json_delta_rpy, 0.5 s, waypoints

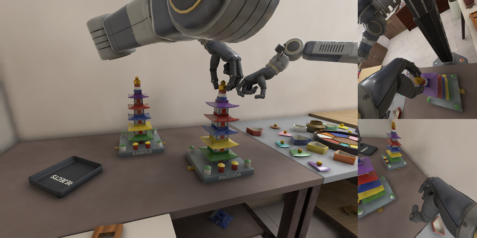R 466 -153 212, -20 28 -94, 81 58 0, 24, tips 16 20 106, 17 74 107, 6 44 74, -10 41 66, -22 39 59. L 358 35 280, 0 0 -100, 86 51 0, 29, tips 15 -25 124, 24 -69 125, 7 -69 125, -9 -39 60, -21 -39 54. Camera -125 319 334, 92 -27 -29, -28 -96 1

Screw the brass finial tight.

{"right": {"position": {"x": -0.1, "y": 0.2, "z": -0.3}, "thumb": {"thumb_x": -0.4, "thumb_y": -0.7, "thumb_z": 0.4}, "index": {"index_x": -0.1, "index_y": 0.2, "index_z": -0.2}, "middle": {"middle_x": 0.0, "middle_y": 0.0, "middle_z": 0.1}, "ring": {"ring_x": 0.0, "ring_y": 0.5, "ring_z": -0.5}, "little": {"little_x": 0.4, "little_y": 0.0, "little_z": -0.5}}, "left": {"position": {"x": 0.1, "y": 0.7, "z": 0.7}, "rotation": {"roll": 0.0, "pitch": -0.1, "yaw": 36.0}, "thumb": {"thumb_x": 0.2, "thumb_y": 0.0, "thumb_z": 0.0}, "index": {"index_x": 0.0, "index_y": 0.2, "index_z": -0.1}, "middle": {"middle_x": 0.0, "middle_y": 0.3, "middle_z": 0.0}, "ring": {"ring_x": -0.4, "ring_y": -0.3, "ring_z": 5.4}, "little": {"little_x": -0.2, "little_y": -0.4, "little_z": 4.4}}}
